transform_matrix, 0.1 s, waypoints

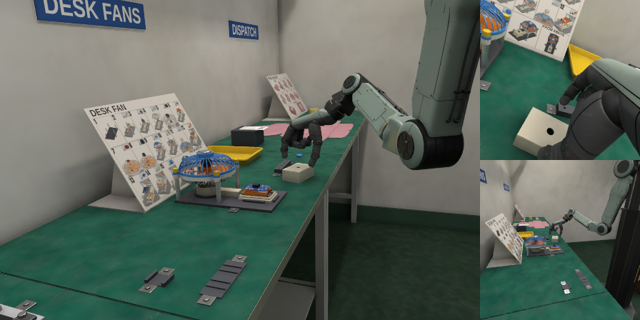R 450 -336 867, 21 15 -97, 95 -29 16, 49, tips 20 9 149, 20 103 150, 8 52 90, -14 49 80. Base. Camera 180 750 1156, 38 -89 -25, -92 -38 -6
matrix: 0.252 0.945 0.207 0.450 0.947 -0.285 0.147 -0.336 0.198 0.159 -0.967 0.867; gripper: 0.049; thumb: 0.020 0.009 0.149; index: 0.020 0.103 0.150; middle: 0.008 0.052 0.090; ring: -0.014 0.049 0.080
base: 0.000 0.000 0.000

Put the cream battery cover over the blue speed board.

matrix: 0.255 0.945 0.204 0.450 0.947 -0.287 0.145 -0.336 0.196 0.156 -0.968 0.847; gripper: 0.050; thumb: 0.020 0.008 0.149; ring: -0.013 0.048 0.080
